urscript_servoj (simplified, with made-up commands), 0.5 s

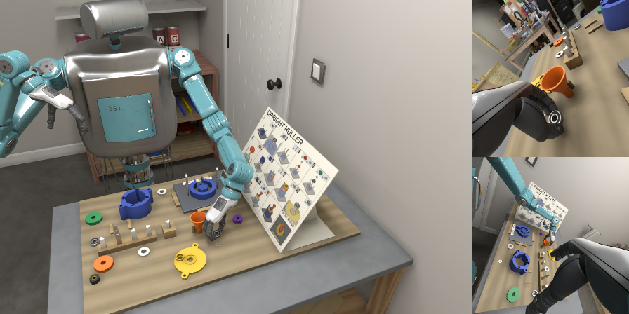R joints 63 34 -12 129 89 -115 12, 370 -180 359, 0 0 -100, 50 87 0, 96, tips 15 -12 123, 21 106 124, 4 106 125. L joints 55 17 -22 47 58 -69 -58, 619 218 30, 0 0 -100, -55 83 1, 26, tips 15 -25 124, 24 -65 125, 6 -66 125. Torso joints 324. Base. Camera 1422 11 881, -79 27 -55, 31 95 1
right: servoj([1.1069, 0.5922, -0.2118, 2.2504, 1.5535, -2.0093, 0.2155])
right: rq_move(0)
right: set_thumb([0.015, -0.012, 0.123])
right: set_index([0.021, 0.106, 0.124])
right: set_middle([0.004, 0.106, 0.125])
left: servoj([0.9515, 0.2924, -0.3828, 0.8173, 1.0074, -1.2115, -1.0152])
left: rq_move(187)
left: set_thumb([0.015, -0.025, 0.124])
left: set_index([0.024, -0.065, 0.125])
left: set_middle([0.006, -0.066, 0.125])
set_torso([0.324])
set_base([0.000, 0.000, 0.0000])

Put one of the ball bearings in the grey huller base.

left: servoj([0.9530, 0.3123, -0.3825, 0.8964, 1.0021, -1.2617, -0.9575])
left: rq_move(227)
left: set_thumb([0.015, -0.031, 0.123])
left: set_index([0.024, -0.063, 0.125])
left: set_middle([0.006, -0.061, 0.124])
